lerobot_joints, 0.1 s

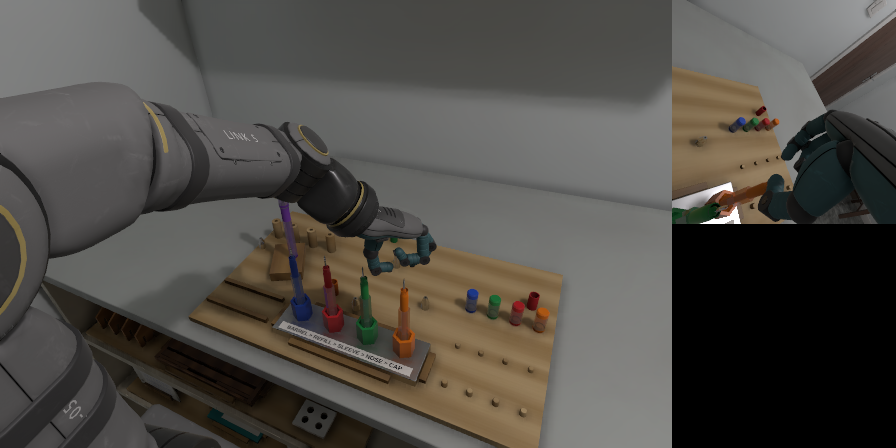R joints -14 -11 -10 130 -50 49 88, 410 -73 973, 2 -6 -100, 59 -81 6, 10, tips 14 23 90, 15 55 91, 5 37 62. Torso joints 492. Base. Camera 23 -215 1354, 69 42 -59, 46 -89 -9
{"j1.pos": -13.7, "j2.pos": -10.5, "j3.pos": -9.7, "j4.pos": 129.6, "j5.pos": -49.9, "j6.pos": 49.4, "j7.pos": 87.6, "grip.pos": 12, "thumb_x.pos": 14.3, "thumb_y.pos": 23.4, "thumb_z.pos": 90.3, "index_x.pos": 15.1, "index_y.pos": 54.9, "index_z.pos": 91.4, "middle_x.pos": 5.4, "middle_y.pos": 36.6, "middle_z.pos": 62.1, "t1.pos": 492.1, "forward.pos": 0.0, "left.pos": 0.0, "turn_left.pos": 0.0}

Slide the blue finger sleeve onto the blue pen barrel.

{"j1.pos": -15.6, "j2.pos": -7.9, "j3.pos": -10.4, "j4.pos": 125.2, "j5.pos": -45.4, "j6.pos": 45.8, "j7.pos": 76.9, "grip.pos": 12, "thumb_x.pos": 14.3, "thumb_y.pos": 23.8, "thumb_z.pos": 90.2, "index_x.pos": 15.0, "index_y.pos": 55.0, "index_z.pos": 91.4, "middle_x.pos": 5.4, "middle_y.pos": 36.6, "middle_z.pos": 62.3, "t1.pos": 492.1, "forward.pos": 0.0, "left.pos": 0.0, "turn_left.pos": 0.0}
